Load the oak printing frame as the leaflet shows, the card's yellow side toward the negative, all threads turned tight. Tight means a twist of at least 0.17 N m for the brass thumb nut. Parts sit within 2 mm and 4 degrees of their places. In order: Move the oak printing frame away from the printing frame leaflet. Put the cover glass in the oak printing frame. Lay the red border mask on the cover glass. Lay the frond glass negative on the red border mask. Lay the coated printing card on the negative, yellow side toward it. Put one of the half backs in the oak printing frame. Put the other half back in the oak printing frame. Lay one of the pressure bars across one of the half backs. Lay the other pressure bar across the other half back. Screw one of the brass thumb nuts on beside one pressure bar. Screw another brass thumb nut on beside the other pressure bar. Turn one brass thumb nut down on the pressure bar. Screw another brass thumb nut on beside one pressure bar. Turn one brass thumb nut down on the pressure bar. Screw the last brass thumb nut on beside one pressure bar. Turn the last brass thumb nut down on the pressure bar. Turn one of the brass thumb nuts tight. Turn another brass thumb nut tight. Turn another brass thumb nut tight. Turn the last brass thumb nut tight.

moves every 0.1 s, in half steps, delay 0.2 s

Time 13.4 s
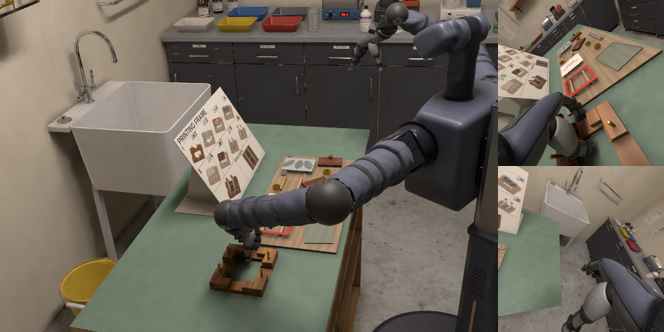C530 R592669707500600500434500576096t515488623i521606624m504606625r487607622l472604602e679659696 L484736544500600500474500404051t515486625i524420626m507421625r490460565l478461557e530655477

L500444500
L500464500
hold
L500498500
hold
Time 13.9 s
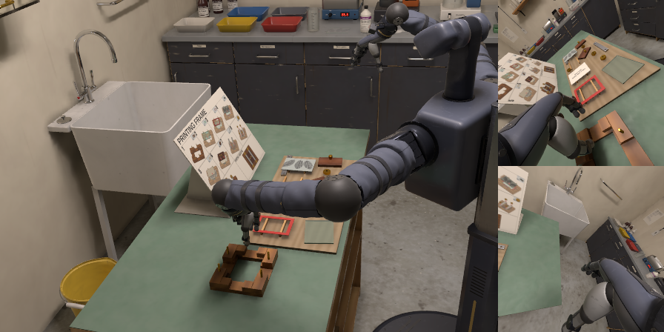C530 R592669707500600500434500576096t515488623i521606624m504606625r487607622l472604602e679659696 L484721544500600500474500404051t515486625i524420626m507421625r490460566l479461559e533652475

hold
L521500508500516500500t500508500i500492500m500492500
L543500518500536500500t500516500i500483500m500483500
L569502530500558500500t500520500i500482500m499480500
L591502538501576498500
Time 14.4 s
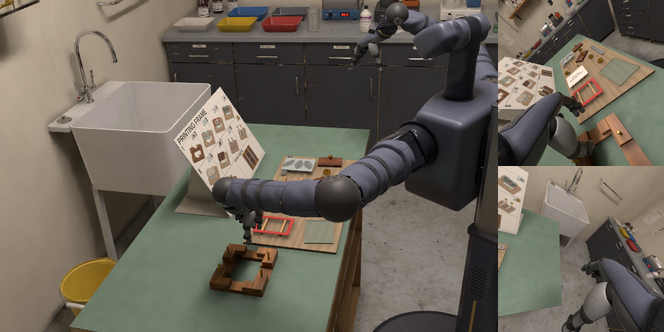C530 R592669707500600500434500576096t515488623i521606624m504606625r487607622l472604602e679659696 L487721545500600500466500406060t515491625i524415626m507416626r490460566l479461559e533652475

L602502543501586498500i500494499
L606502544501588498500m500498500
L608502545501588498500
L607502542501588498500
L595506539501580498500
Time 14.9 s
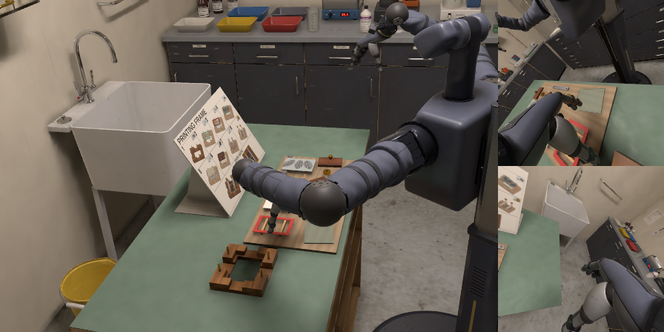C530 R592669707500600500434500576096t515488623i521606624m504606625r487607622l472604602e679659696 L512721555501600500411500454094t515508624i524398625m506399626r490460566l479461559e526657479

L580512533501568498500
L552522521501544498500
L526530511501520498500
L510524503
L502514499500502500500
